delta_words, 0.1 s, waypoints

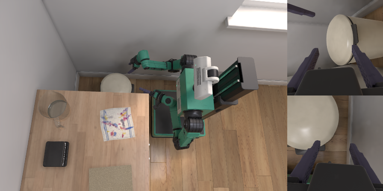R 46 1437 671, -37 93 2, 6 0 100, 62. L 149 1457 502, -77 44 47, 49 87 -3, 70. Camera 1933, 10 95 30, 99 -10 0

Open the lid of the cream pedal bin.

R right 1 down 30 tipaway 0 L right 1 down 31 tipaway 0
